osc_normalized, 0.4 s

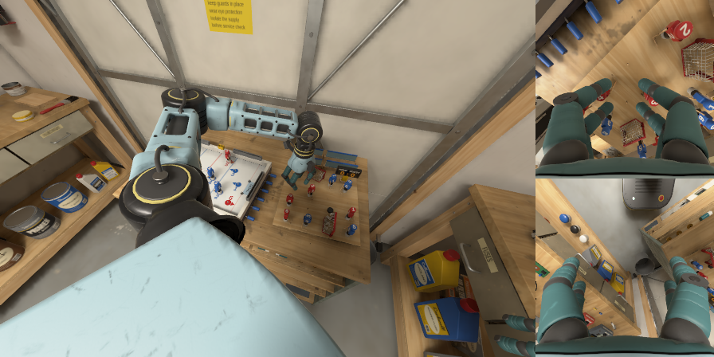R 358 -201 289, 0 0 -100, 0 100 0, 112, tips 19 -66 131, 19 66 131, -19 66 131, -19 -66 131. L 426 324 105, -1 -1 -100, 100 -7 -1, 33, tips 19 25 131, 19 -24 131, -19 -24 131, -19 24 131. Base. Head 53 50. Camera 99 63 602, 38 52 -77, 80 -60 0

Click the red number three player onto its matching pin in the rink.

[0.002, -0.005, -0.001, 0.000, 0.000, 0.000, -1.00, 0.000, 0.000, 0.000, 0.000, 0.000, 0.000, 0.000, 0.000, 0.000, 0.000, 0.000, 0.000, 0.190, -0.223, -0.065, 0.008, 0.002, -0.125, 0.41, 0.000, 0.000, 0.000, 0.000, 0.000, 0.000, 0.000, 0.000, 0.000, 0.000, 0.000, 0.000, 0.000, 0.000, 0.000, 0.000, 0.000]
